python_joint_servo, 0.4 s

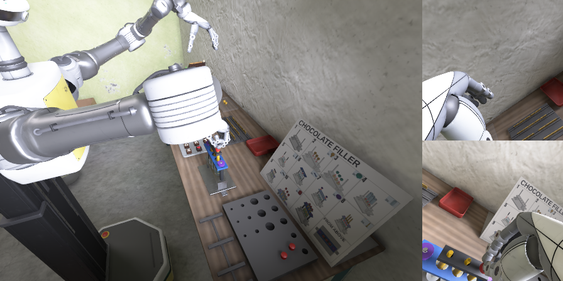R joints 98 53 -94 114 -120 72 -83, 580 -111 208, 0 0 -100, 99 -13 0, 0, tips 18 47 132, 25 58 134, 6 54 132, -11 44 69. L joints 80 65 -42 112 73 -97 60, 656 251 472, 0 0 -100, -100 0 0, 104, tips 9 10 133, 25 -112 135, 6 -113 135, -11 -113 131. Torso joints 743. Base. Camera 371 -698 697, 24 76 -60, 94 -33 -4
right.servo_j([1.702, 0.932, -1.636, 1.991, -2.087, 1.254, -1.451])
right.gripper.move(0.000)
right.move_thumb(0.018, 0.047, 0.132)
right.move_index(0.025, 0.058, 0.134)
right.move_middle(0.006, 0.054, 0.132)
right.move_ring(-0.011, 0.044, 0.069)
left.servo_j([1.390, 1.141, -0.736, 1.962, 1.278, -1.694, 1.039])
left.gripper.move(0.104)
left.move_thumb(0.009, 0.010, 0.133)
left.move_index(0.025, -0.112, 0.135)
left.move_middle(0.006, -0.113, 0.135)
left.move_ring(-0.011, -0.113, 0.131)
torso.move(0.743)
base.move(0.000, 0.000, 0.000)

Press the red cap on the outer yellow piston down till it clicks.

right.servo_j([1.672, 0.920, -1.649, 1.983, -2.122, 1.242, -1.437])
right.move_thumb(0.017, 0.046, 0.133)
right.move_index(0.024, 0.058, 0.134)
right.move_middle(0.007, 0.057, 0.134)
right.move_ring(-0.011, 0.044, 0.068)
left.servo_j([1.391, 1.135, -0.741, 1.952, 1.275, -1.692, 1.034])
